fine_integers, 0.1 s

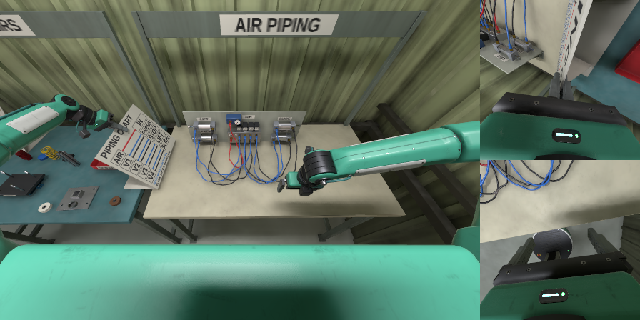R 407 -209 225, 17 0 -99, -1 -100 0, 110. L 704 558 252, 33 -45 -83, 2 88 -47, 3. Base. Head 0 53. Camera 131 2 782, 60 0 -80, 0 -100 0
40701,-20856,22506,31290,-97,2672,11000,70415,55796,25249,-899,27225,-6785,281,0,0,0,21,9258

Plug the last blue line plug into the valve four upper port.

40657,-20884,22517,31299,-99,2684,11000,70339,55823,26391,-894,27204,-6842,26,-12,18,0,29,9260
